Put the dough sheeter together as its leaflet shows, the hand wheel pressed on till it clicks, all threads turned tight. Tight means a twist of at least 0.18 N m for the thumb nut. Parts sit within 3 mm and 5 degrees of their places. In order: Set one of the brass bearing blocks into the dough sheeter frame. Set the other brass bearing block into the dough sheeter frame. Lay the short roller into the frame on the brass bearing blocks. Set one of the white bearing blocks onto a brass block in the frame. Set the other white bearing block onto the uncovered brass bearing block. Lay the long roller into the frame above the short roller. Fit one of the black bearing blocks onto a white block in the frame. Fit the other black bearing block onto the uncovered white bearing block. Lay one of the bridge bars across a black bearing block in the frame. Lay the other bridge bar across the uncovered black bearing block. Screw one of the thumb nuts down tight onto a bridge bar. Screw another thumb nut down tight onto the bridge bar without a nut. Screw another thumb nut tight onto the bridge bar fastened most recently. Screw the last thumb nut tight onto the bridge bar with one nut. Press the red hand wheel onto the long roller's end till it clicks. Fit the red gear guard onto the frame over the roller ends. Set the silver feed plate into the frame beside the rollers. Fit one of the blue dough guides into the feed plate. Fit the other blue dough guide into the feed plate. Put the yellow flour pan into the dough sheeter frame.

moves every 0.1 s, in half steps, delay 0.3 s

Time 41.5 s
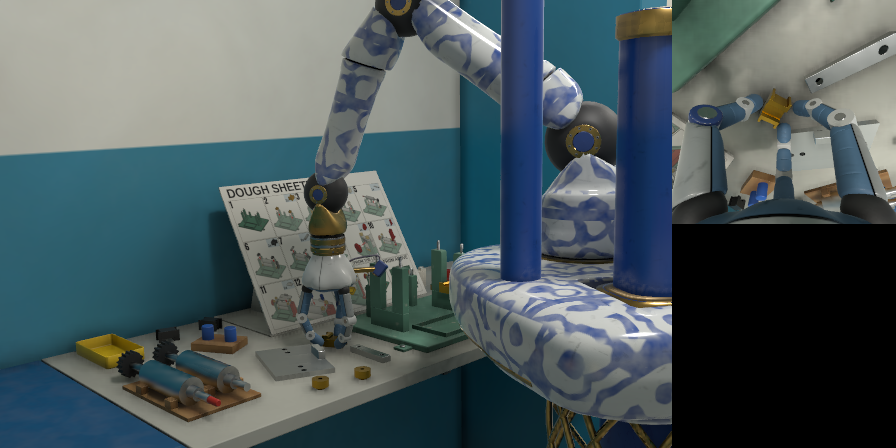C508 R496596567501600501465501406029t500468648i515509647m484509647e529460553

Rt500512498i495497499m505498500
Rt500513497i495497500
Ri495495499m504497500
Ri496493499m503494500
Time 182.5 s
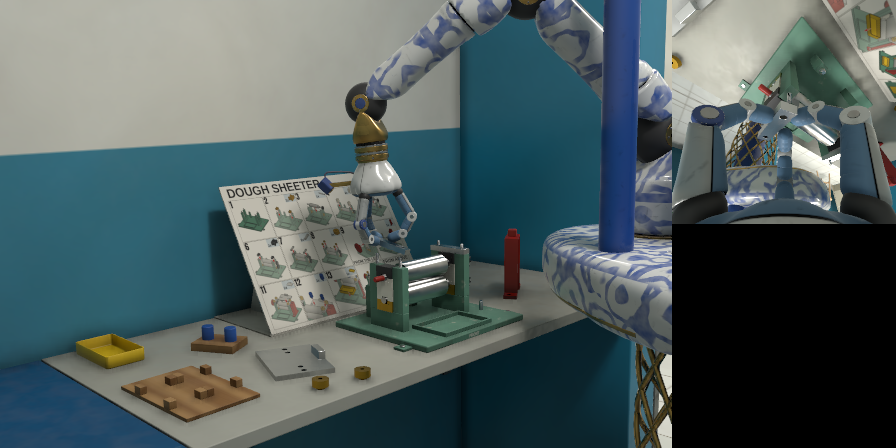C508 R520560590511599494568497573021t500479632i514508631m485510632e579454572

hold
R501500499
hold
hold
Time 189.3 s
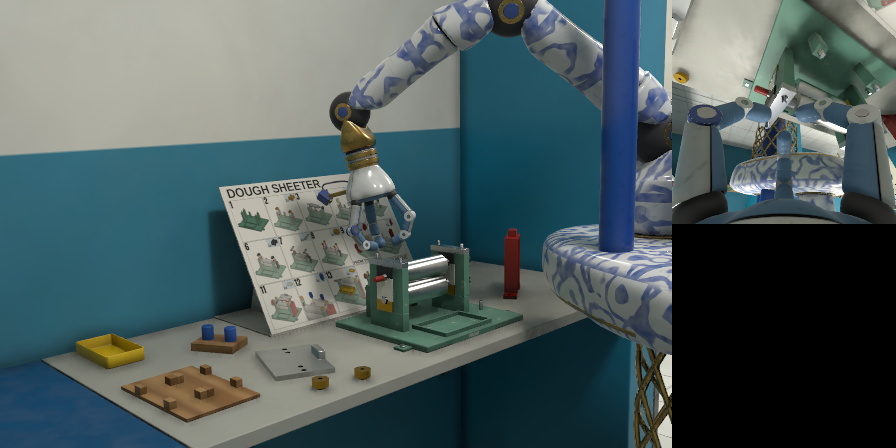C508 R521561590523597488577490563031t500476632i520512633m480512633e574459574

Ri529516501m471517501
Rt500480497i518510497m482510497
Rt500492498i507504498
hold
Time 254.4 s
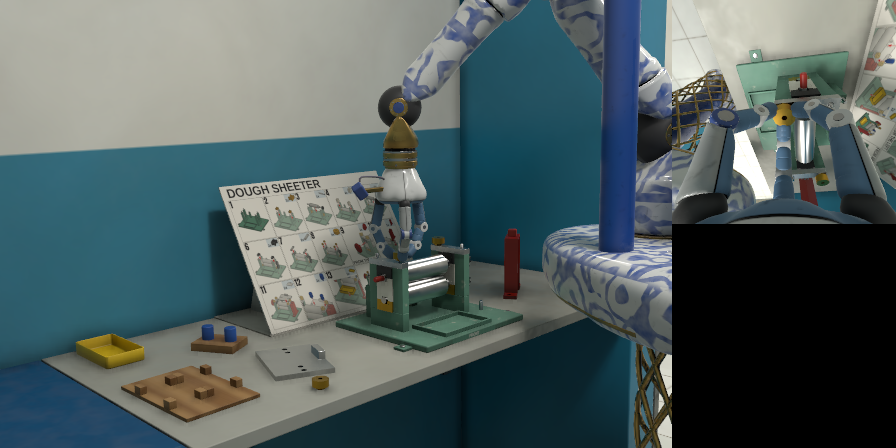C508 R528562580499600501522499598017t500483645i515509645m486507645e589445570

R500500503500528500500t501524486i464481468
Rt501524486i464480468
Rt501524486
Rt501518490i471484478m526488483
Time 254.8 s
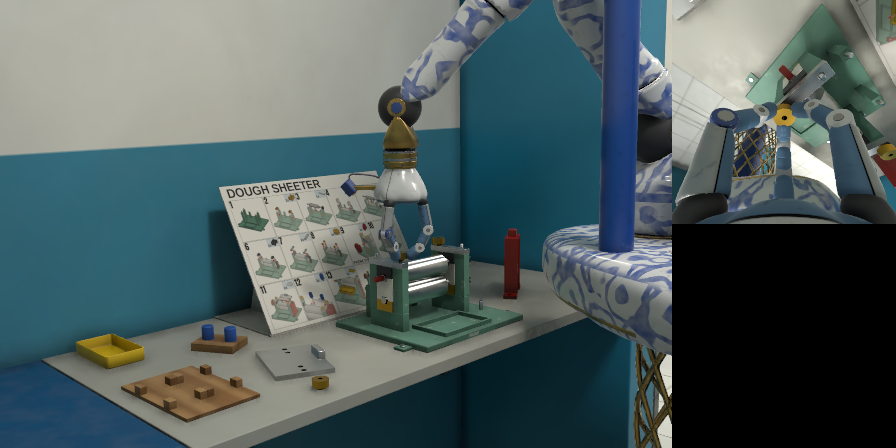C508 R528562580500600501560500580017t500483645i515509645m486508645e588446566

Rt500507497i489494494m510496495
R500500503500494500500t500499500i500501500m500501500
R500500503500492500500t500499500i501501500m500501500
R501500504500486500500t500499500i501501500m499501500
R500500503501450499500t500498500i502501500
R500500503501410499500t500497499i503501499m498502499
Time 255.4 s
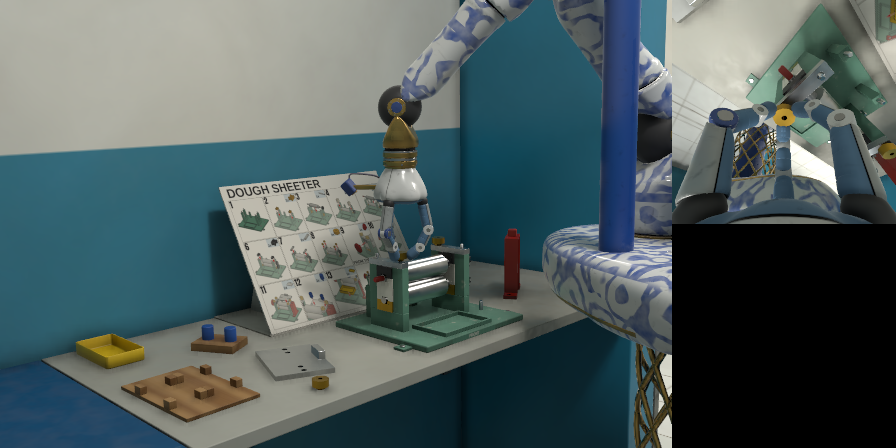C508 R528562580499600501558500582022t500481646i516510646m484508646e588446567

R500500503501388499500i503501500m499502499
R501498501501384499500i502501500
R500498500501384499500
R499498501501384499500m499501500
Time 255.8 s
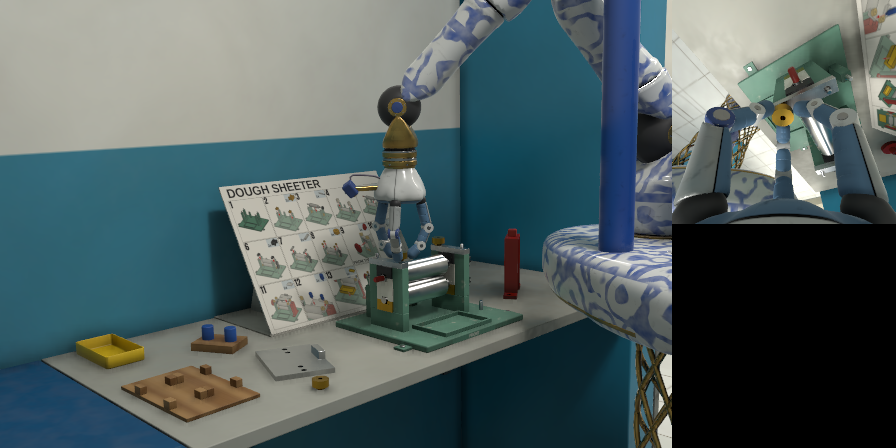C508 R528562581500600501508499600027t500478645i519511645m482510645e589445571

R499500501501384499500t500499501i502501501m498502501
R500500500501386499500t500498502m497502501e499500524
R499500499500384497500
R499500499500384497500
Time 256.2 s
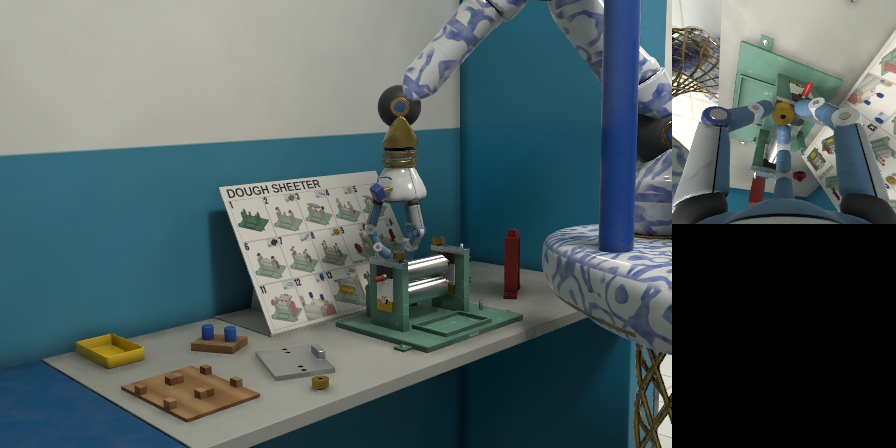C508 R527561581499600502425498566030t500477645i520512646m481511646e589445577

R499500501501384499500i501500500
R500498500500386500500
R500498497500386500500t500499500
R500500497501384499500
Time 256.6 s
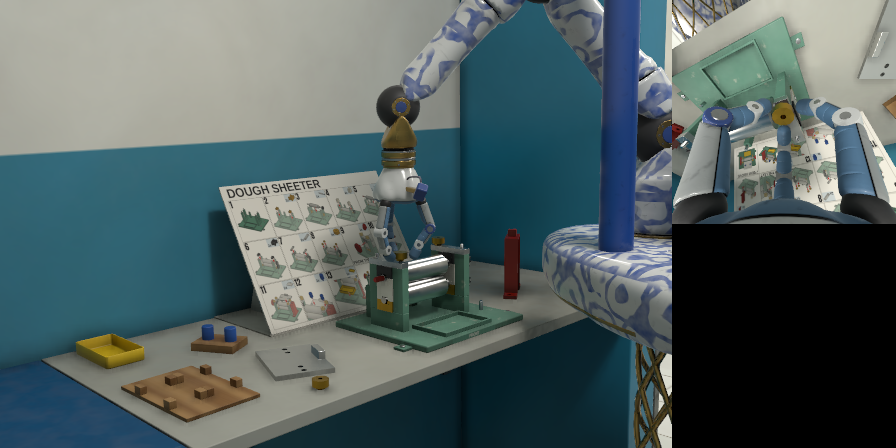C508 R527562581500600502400500499033t500475647i521512646m479512646e589445583

R500500500501384499500
R500500500501384499500
R500500500501386499500e500508525
R501500499501386499500
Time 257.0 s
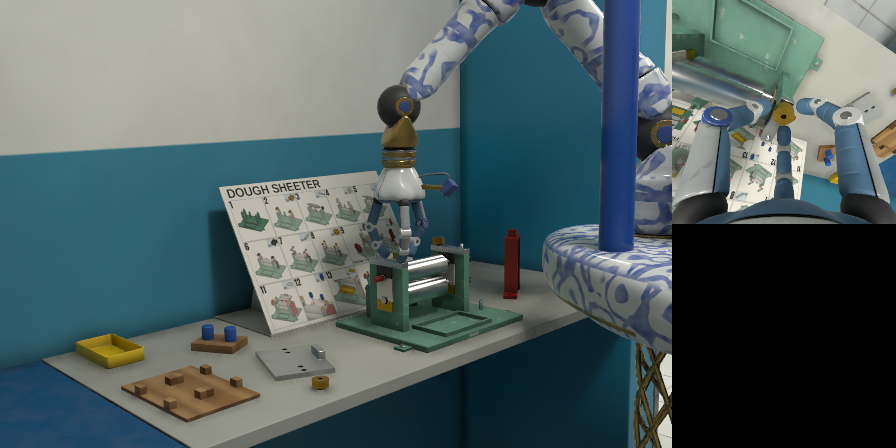C508 R527561580499600501441500419034t500474647i522512646m479512646e589446590

R501500499501384499500
R503500500501384499500
R501500499501384499500
R501500499501386499500
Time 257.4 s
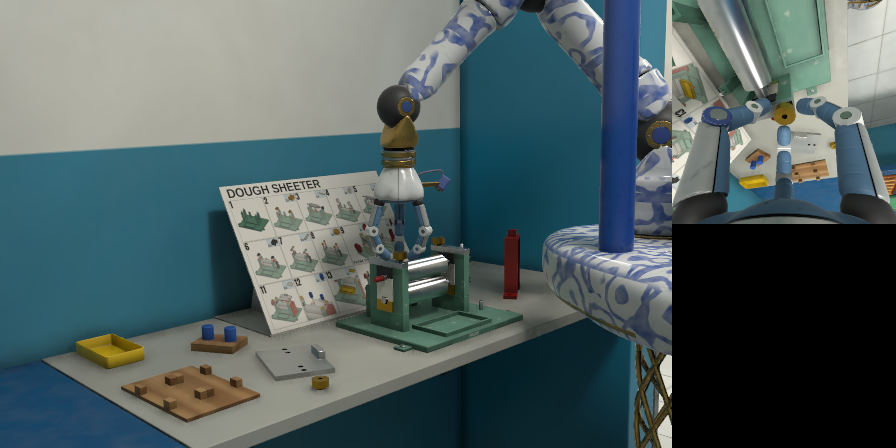C508 R527562580499600501509501400034t500474647i522512646m479512646e589448596

R501498501501386499500
R501500501500384500500
R503500500501384499500
R503500500501392499500
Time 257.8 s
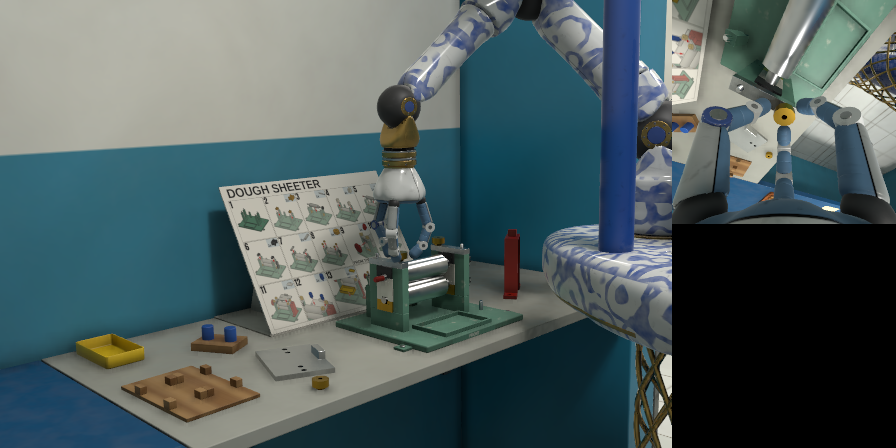C508 R527561580500600501580501440034t500474647i522512646m479512646e589451603

R501500501500430500500
hold
R501500499500496500500
hold
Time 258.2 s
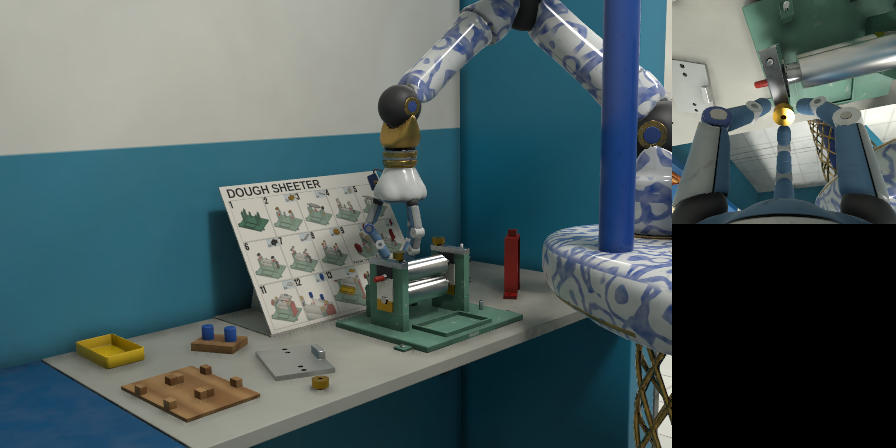C508 R528561580499600501600501506034t500474647i522512646m479512646e589454610

Rt500503500i498499500m501499500
R500500500500504500500t500505500i496498500m503498500
R500498500500506500500t500505500
R500498500500506500500t500505500i496498500m503498500
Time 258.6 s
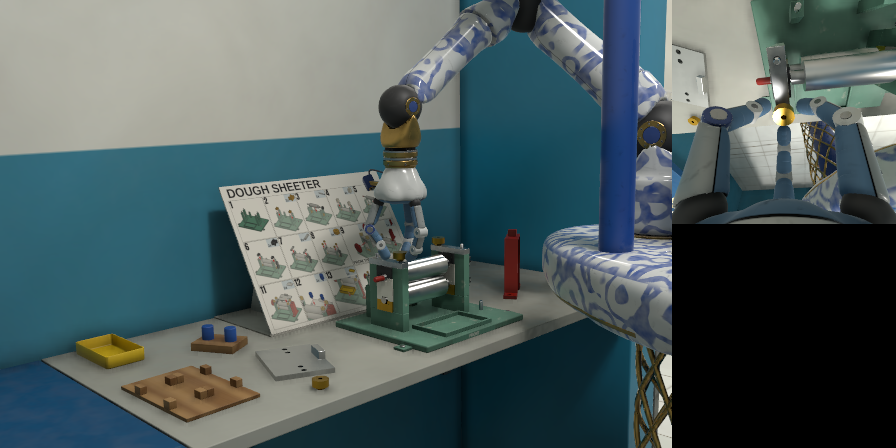C508 R528562580499600501600501508033t500475647i521512646m479512646e589454610

R500500500500512500500i497498500m503498500
R500500500500548500500t500503499i497498499m503498499
R500500500499588501500t500511495i487493493m512493494
R500500500499610501500t500517491i479489487m519489488
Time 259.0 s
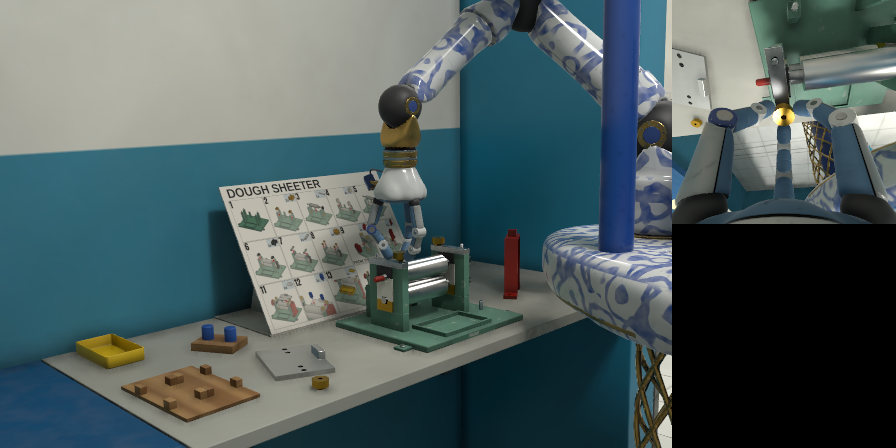C508 R527562580499600501600501499023t500480647i517510646m483510646e589454610

R499498499499616501500t500517491i478489486m520488487
R499498499499616501500i479490487
R499498499499616501500t500517491i477490486m521487486e500482458
R499498499499614501500t500518490i476489485m522486485
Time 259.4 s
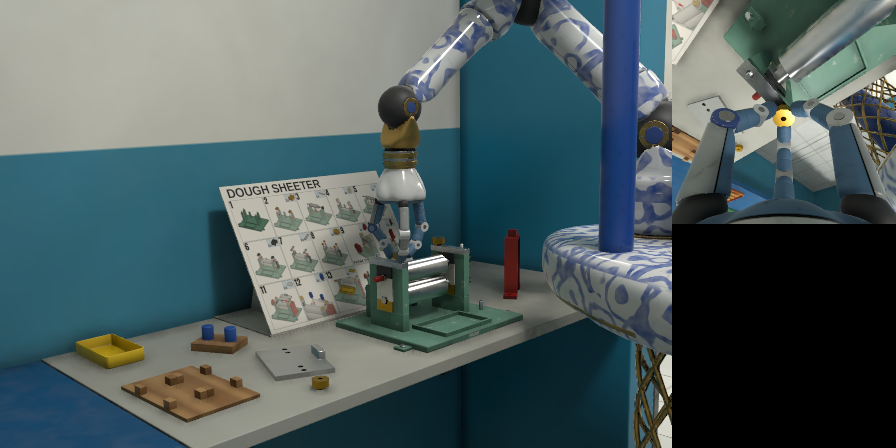C508 R527562580500600501578501437019t500483645i516507645m485509645e589451604

R497496500499614501500i475489484
R497496500499614501500i475490484
R497496500499616501500
R497498500499614501500
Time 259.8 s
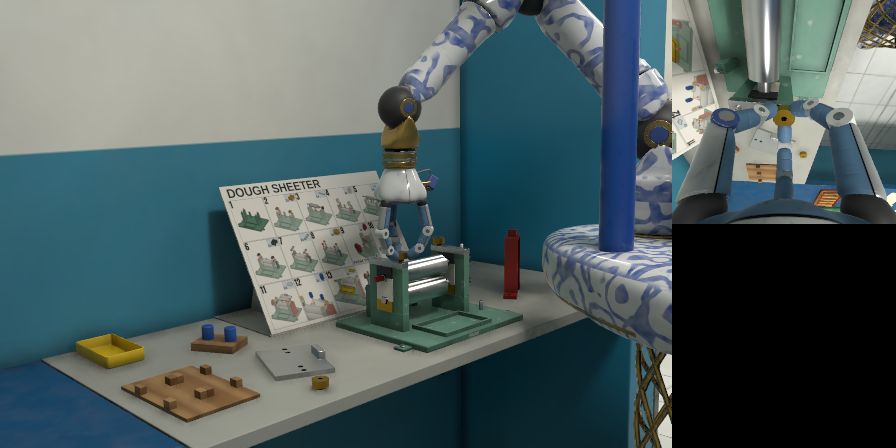C508 R527562580499600501496501400018t500483645i516507645m485510645e589448596

R496498501499614501500t500518490i474490484m522485485
R496496501499614501500m522485484
R497496503499614501500t500519490i473490484m522484484
R497498503499616501500i473491483
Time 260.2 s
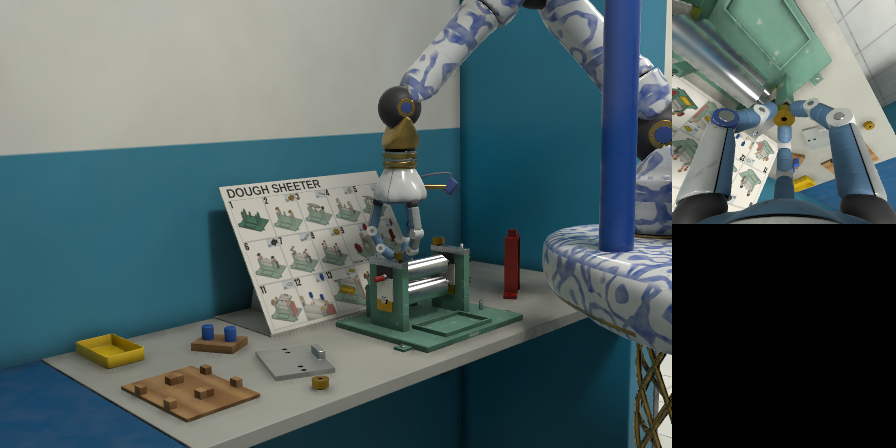C508 R527562580500600501425500434018t500483645i516507645m485509645e589446589

R497498503500616500500
R499496504500616500500
R499498504500614503500
R500498506500614503500t500518490i474491484m522486484
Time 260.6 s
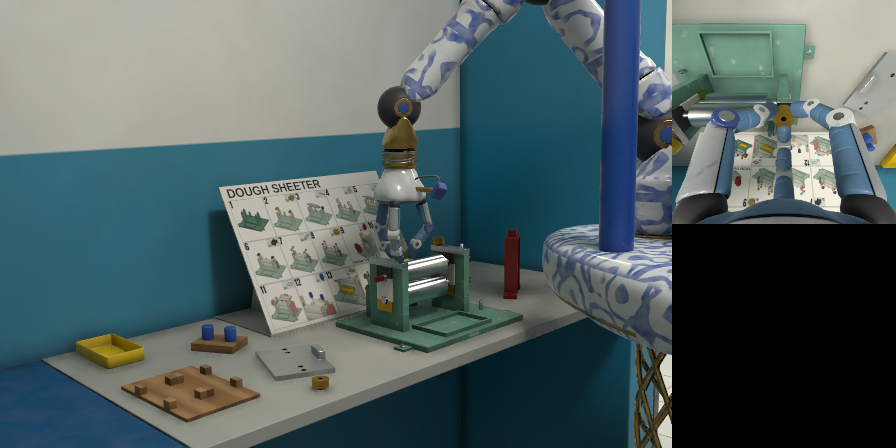C508 R527562580500600501400500501018t500483645i515508645m485509645e588445583

R500496506500614503500
R500498506500614500500
R501498504499616501500
R501498504499616501500e501500462
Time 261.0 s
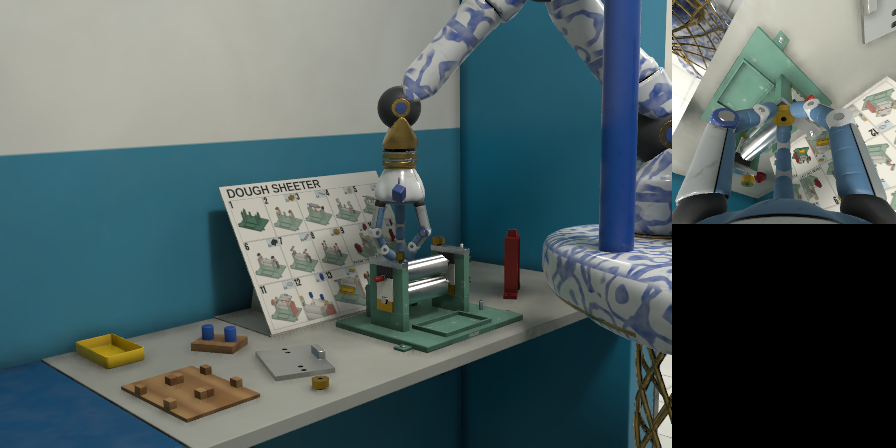C508 R527562580500600501432499573018t500483645i515508645m485508645e589445577

R503498503501614501500
R503498503500614500500
R504498501500614500500
R504498501500614500500m524486483
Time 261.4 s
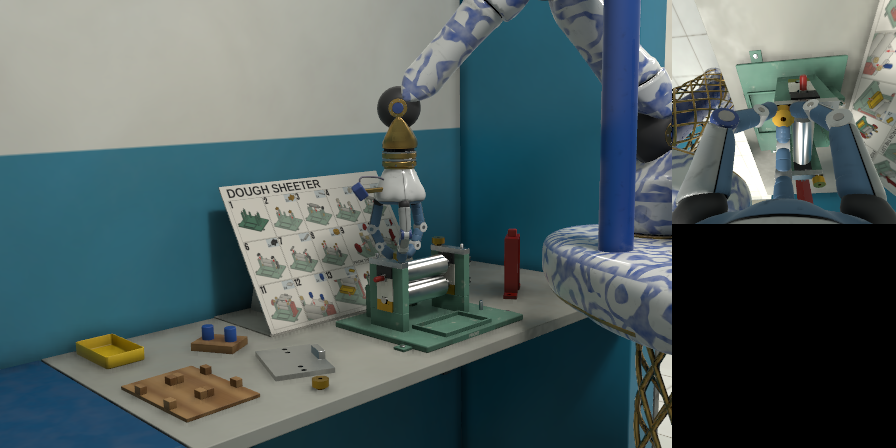C508 R527562580499600501508499600018t500483645i514508645m484508645e588445570

R504498501500614500500
R503498500499616501500
R503498500500608500500
R503498500500568500500
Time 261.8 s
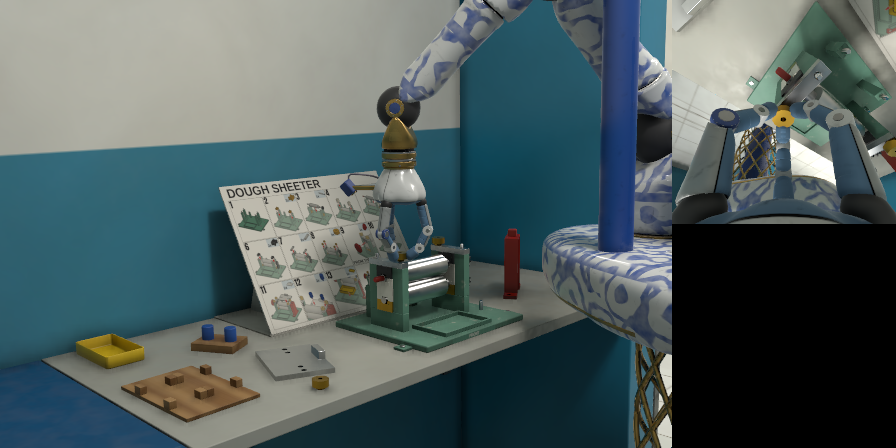C508 R527562580500600501584500554018t500483645i514508645m484508645e588447564

R501498499501526501500
hold
R501498499501500499500
hold
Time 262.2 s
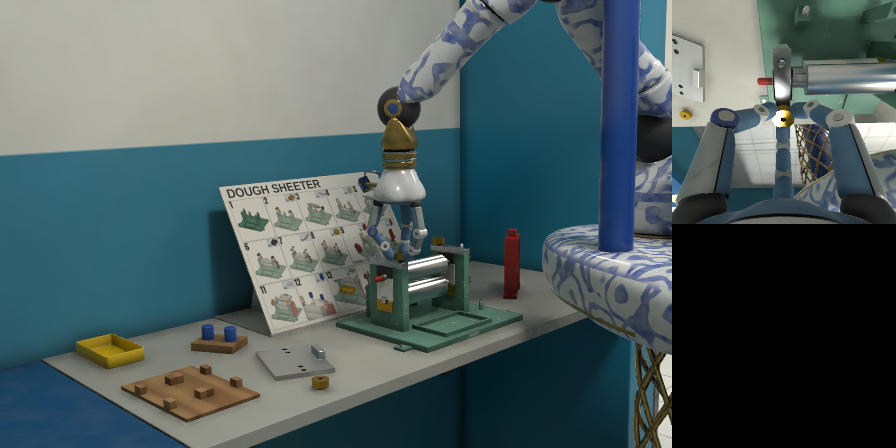C508 R527562580499600501599501515018t500483645i514508645m484508645e588448560

hold
R501498499500496500500t500514493i481492489m520490488
R501498499500488500500t500505498i493497497m507496497
R503498500500448500500t500499500i501500500m499500500
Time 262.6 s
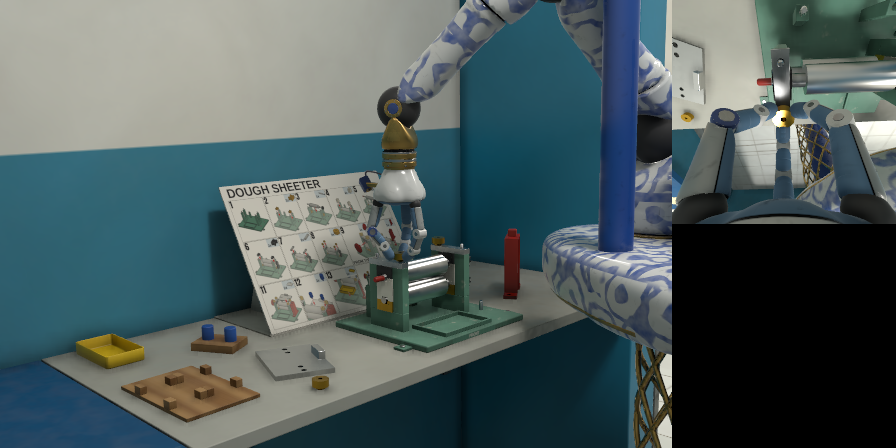C508 R527562580500600501599500515018t500483645i514508645m484508645e588448559

R503498500501404499500t500499500i501500500m499500500
R503498500501380499500t500499500i501501500m499501500
R501498501501376499500t500499500i501501500m499502500
R501498501501378499500t500497499i503502499m497502500
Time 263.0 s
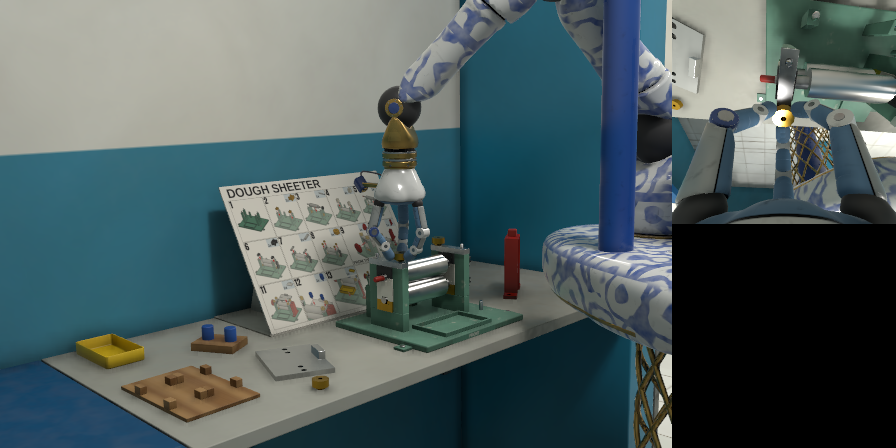C508 R527562580500600502582499557023t500480646i516509646m482508645e588447562

R500500503501378499500
R499500501500378497500i502501500m499500500
R499500501500378497500t500498500i502501500m499501500
R499498501501378499500t500498501i502501501m499501501
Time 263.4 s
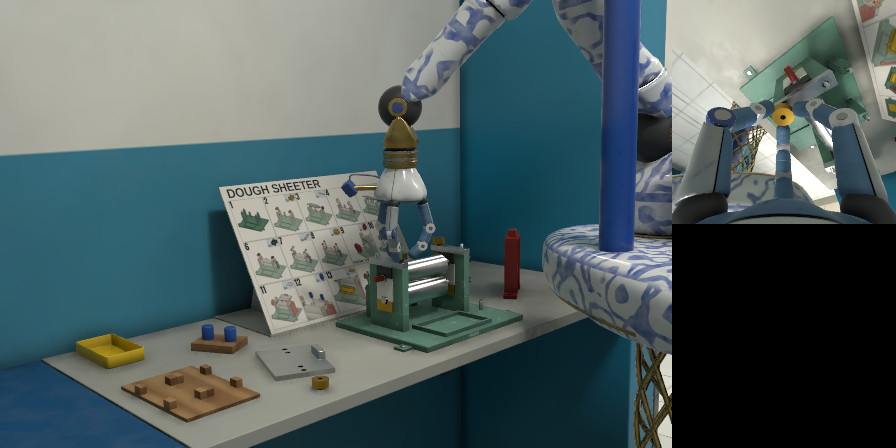C508 R528562580499600502519498598028t500478645i518511645m480510645e589445570

R499498501500378500500i503501501m499502501
R500498500500378500500t500498501m498502501
R500500500501378499500i502501501e500502525
R499500499501378499500
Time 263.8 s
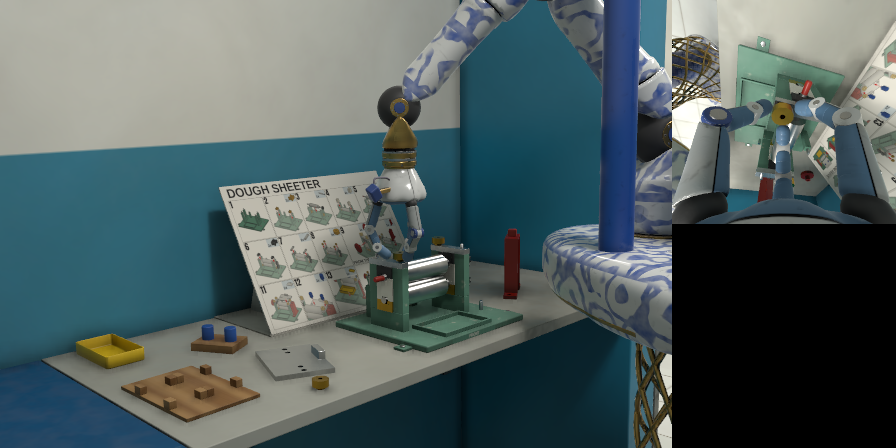C508 R527562581499600502437498577032t500475646i520512645m479511646e589445577

R500500497500378497500
R500500500501378499500
R500500500501378499500
R499500499501378499500
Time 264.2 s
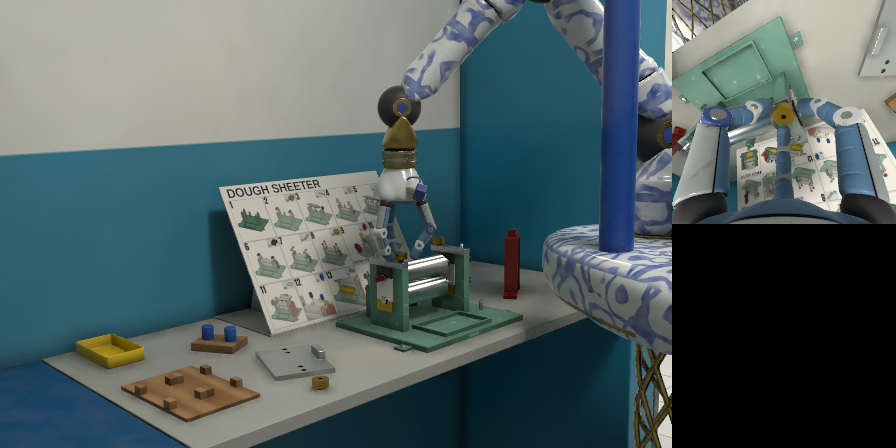C508 R527562580499600501400499501035t500474646i522513646m478512646e589445583

R499500499501378499500
R501500499501376499500
R501498499501378499500
R501498499501378499500
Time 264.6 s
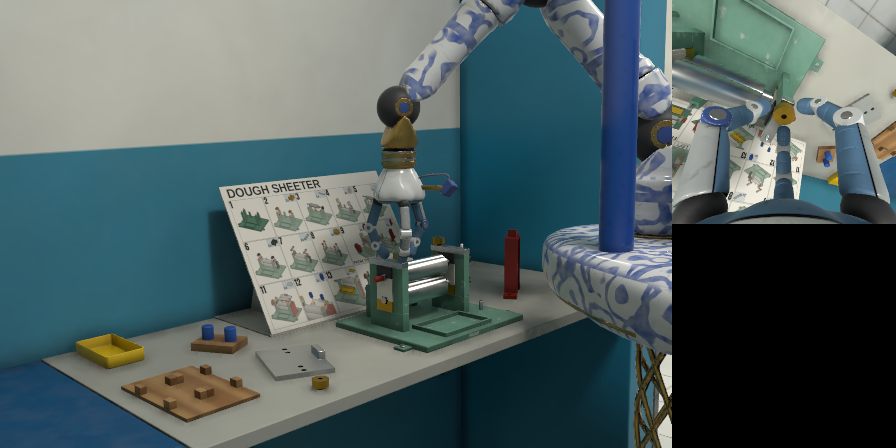C508 R527562580499600501436501423035t500474646i522513646m478512646e589447590

R501500499501380499500e499510530
R501500499501378499500
R503500500501378499500
R501500501501378499500
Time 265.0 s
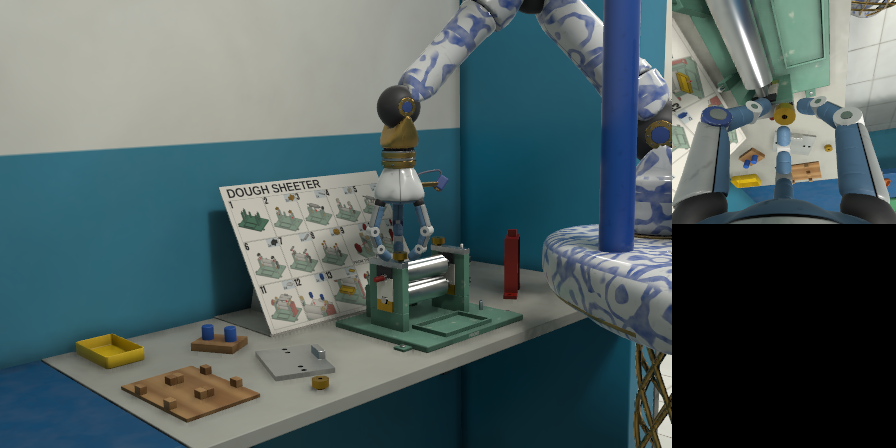C508 R527562580500600501528502404035t500474646i522513646m478512646e589448597

R501500501501378499500
R501500499500378500500
R503500500500386500500
R501500501500428500500
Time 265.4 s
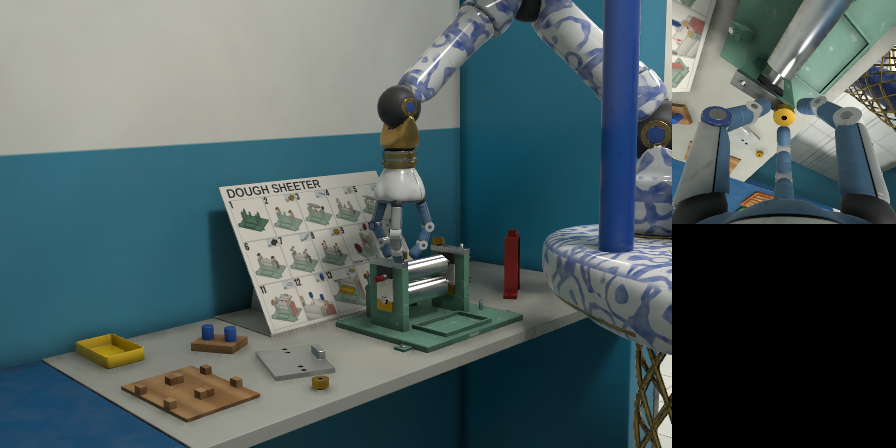C508 R527562580500600502592501461035t500474646i522513646m478512646e588452605

R501500501501472499500
hold
R501500499500500500500
R500500500t500502500i498499500m502499500
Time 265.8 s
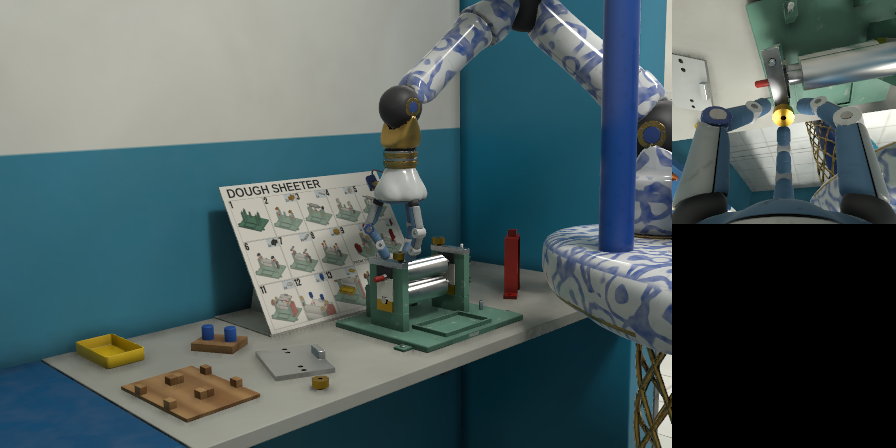C508 R528562580499600501600501503035t500474646i522513646m478512646e588454610

R500500500500502500500t500504500i496498500m504498500
R500498500500504500500t500504500
R500498500500506500500t500504500i496498500m504498500
R500500500500514500500t500504500i496498500m504498500
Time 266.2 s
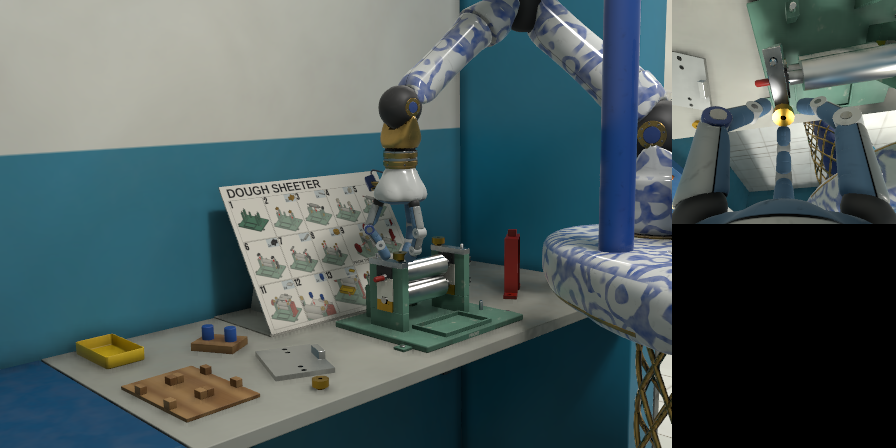C508 R528562580499600501600501503032t500476646i521512646m479512646e588454610

R500500500499552501500t500507497i491495496m509495496
R500500500499594501500t500517492i479488488m521488488
R499498499499616501500t500521488i474485482m526485482
R499498499499622501500i475487483
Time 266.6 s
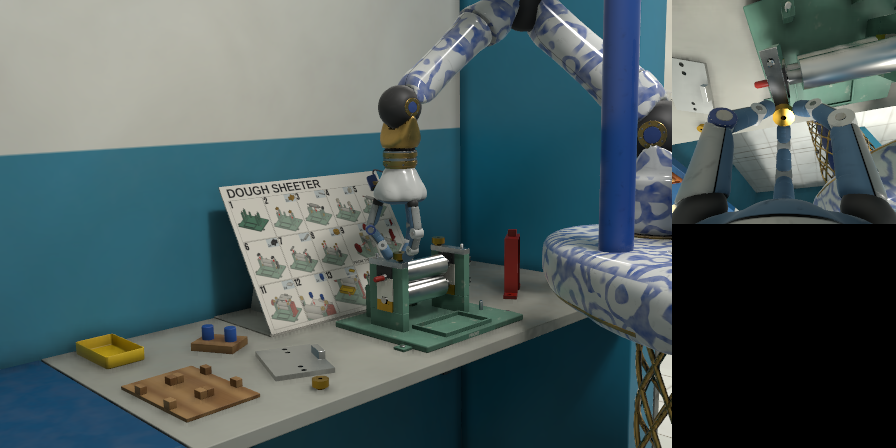C508 R527562580499600501599501486022t500480646i516509646m484509646e588453609

R499498499499622501500t500519490m523484483
R497498500499622501500i474490483e500484455
R497498500499622501500i473490483
R497496500499622501500t500519490m522483483
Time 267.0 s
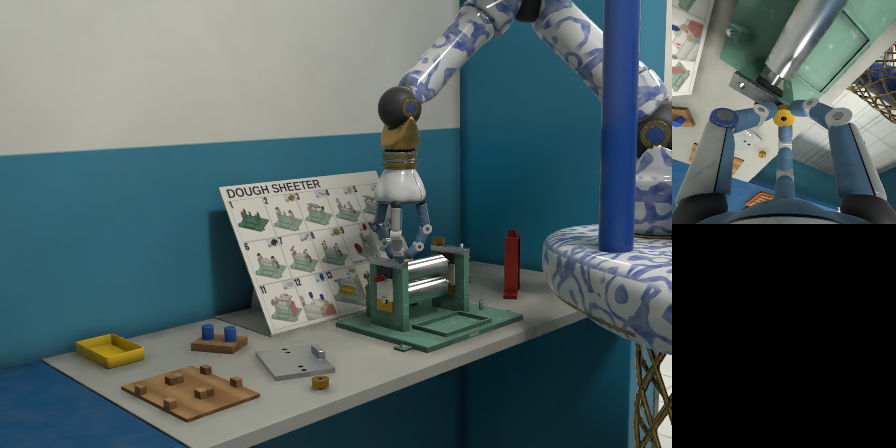C508 R527562580499600501555501416018t500483645i516506645m486510645e589450601

R497498500499622501500
R496498501499622501500
R497498503499620501500
R497498503499620501500i473491483m522483483
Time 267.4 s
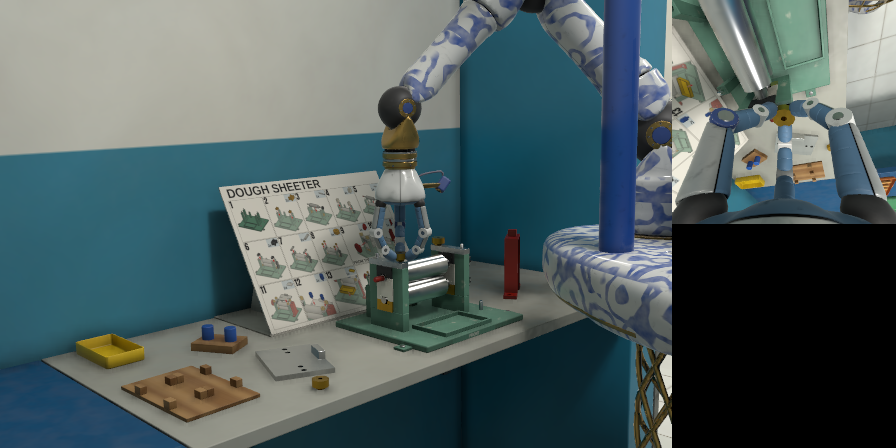C508 R527562580500600501471501404018t500483645i516507645m486510645e589447593

R497498503499622501500
R497498503499622501500
R499498504499622501500
R499498504499622501500
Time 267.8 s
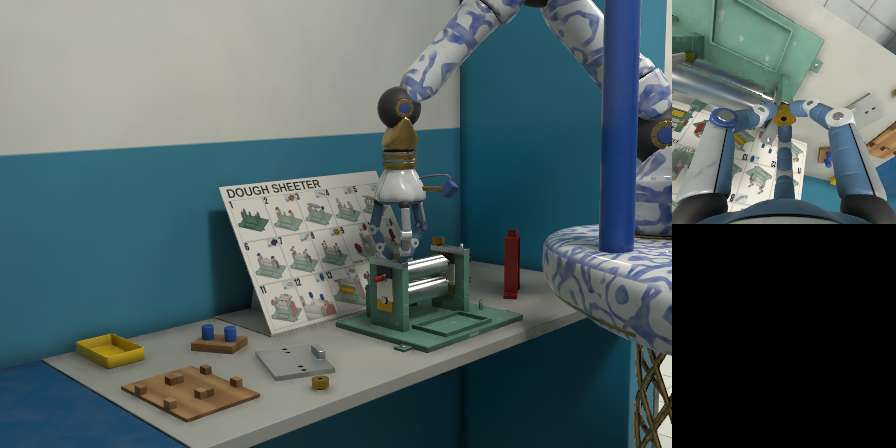C508 R527562580500600501404500471018t500483645i515507645m486509645e589446586

R499498504500622500500
R500498506501622501500t500518490i473492483m522483483
R501498504500622503500
R501498504500622503500
